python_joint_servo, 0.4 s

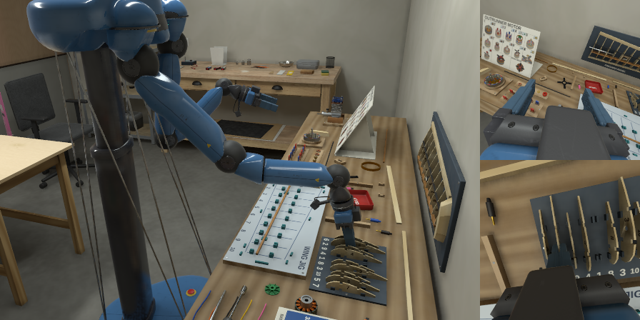R joints 2 36 50 -4 -71 14, 694 -253 31, 25 -7 -97, -27 -96 0, 3. L joints 33 -15 144 34 -66 -28, 467 330 310, 94 0 -34, 0 -100 0, 94. Torso joints 732. Base. Camera 424 -1284 752, -6 92 -40, 100 6 -2
right.servo_j([0.038, 0.632, 0.872, -0.063, -1.248, 0.247])
right.gripper.move(0.003)
left.servo_j([0.574, -0.266, 2.514, 0.594, -1.157, -0.482])
left.gripper.move(0.094)
torso.move(0.732)
base.move(0.000, 0.000, 0.000)

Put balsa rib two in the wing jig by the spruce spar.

right.servo_j([0.037, 0.621, 0.943, -0.063, -1.308, 0.244])
right.gripper.move(0.000)
left.servo_j([0.576, -0.267, 2.514, 0.595, -1.157, -0.483])
